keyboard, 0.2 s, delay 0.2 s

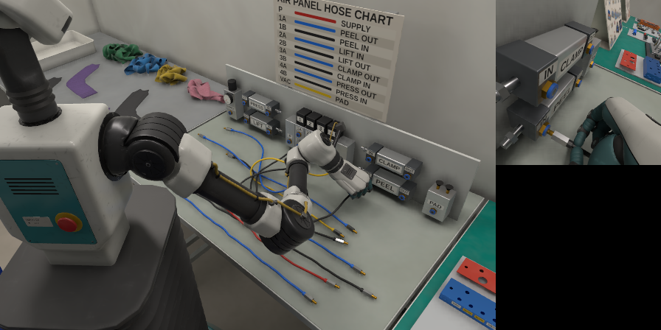R 273 824 866, 23 93 28, 78 0 -63, 0, tips 18 35 107, 20 49 108, 6 45 63, -10 43 56, -22 42 51. Base. Camera 854, -5 63 78, 100 7 0

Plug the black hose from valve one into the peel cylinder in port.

> d7 w5 thumb 1 4 -4 index 1 -3 -5
